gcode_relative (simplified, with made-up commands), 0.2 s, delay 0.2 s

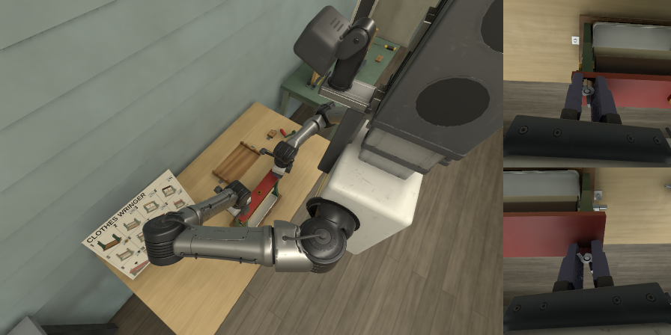R 268 -136 231, 0 -1 -100, 8 -100 1, 15. L 330 120 230, -1 -1 -100, -22 -98 1, 15. Base. Camera 120 449 1203, 24 -48 -85, -86 -51 4

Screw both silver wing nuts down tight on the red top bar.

T1 G91 G1 X0.0 Y0.0 Z0.0 A0.2 B-0.3 C-22.6 S7.7
T2 G91 G1 X0.0 Y0.4 Z-0.2 A0.1 B-0.3 C-24.3 S7.7
